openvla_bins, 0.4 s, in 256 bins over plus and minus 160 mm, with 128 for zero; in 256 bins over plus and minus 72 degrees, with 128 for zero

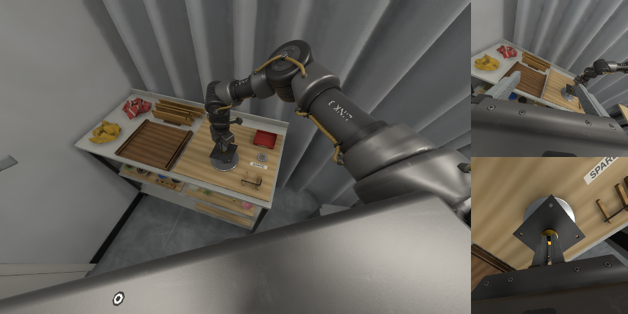R -57 -44 752, 0 56 83, 68 61 -41, 8. L -495 7 316, 27 -59 76, 95 6 -29, 110. Head -13 56. Camera 715, 0 -56 -83

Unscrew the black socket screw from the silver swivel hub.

127 128 128 128 82 59 0 128 128 128 128 128 128 255 128 128
